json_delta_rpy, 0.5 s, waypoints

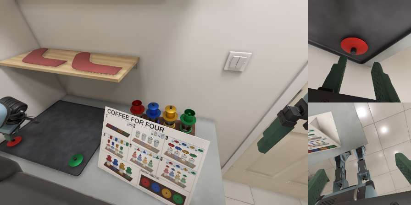R 300 -198 414, 0 0 -100, -14 -99 0, 110. L 322 811 87, -20 51 -84, -94 -35 1, 40. Base. Head 15 40. Camera 137 22 618, 74 20 -64, 26 -97 0

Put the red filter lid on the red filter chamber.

{"right": {"position": {"x": 0.1, "y": -0.1, "z": -0.1}}, "left": {"position": {"x": -8.5, "y": 46.0, "z": -19.1}, "rotation": {"roll": 2.1, "pitch": 0.2, "yaw": -4.6}}, "base": {"forward": -0.1, "left": -0.1, "turn_left": 0.0}, "head": {"pan": -0.2, "tilt": 0.0}}
